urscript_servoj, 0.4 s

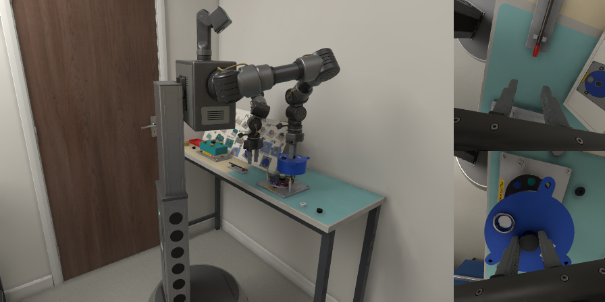R joints 105 10 -128 111 -53 2 -125, 457 -114 182, 0 0 -100, 75 66 0, 29. L joints 82 11 -118 120 -67 -21 128, 351 107 91, 0 0 -100, 93 38 0, 39. Torso joints 907. Base. Camera -313 -1297 639, 33 89 -30, 94 -34 1
servoj([1.8240, 0.1703, -2.2298, 1.9311, -0.9168, 0.0366, -2.1756]) # right
rq_move(187) # right
servoj([1.4322, 0.1892, -2.0602, 2.0858, -1.1732, -0.3655, 2.2413]) # left
rq_move(166) # left
set_torso([0.907])
set_base([0.000, 0.000, 0.0000])

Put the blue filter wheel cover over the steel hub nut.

servoj([1.8261, 0.0925, -2.2399, 1.9552, -0.8879, 0.0129, -2.4093]) # right
rq_move(210) # right
servoj([1.4291, 0.1889, -2.0617, 2.0827, -1.1717, -0.3682, 2.2386]) # left
set_torso([0.908])
set_base([0.000, 0.000, -0.0001])
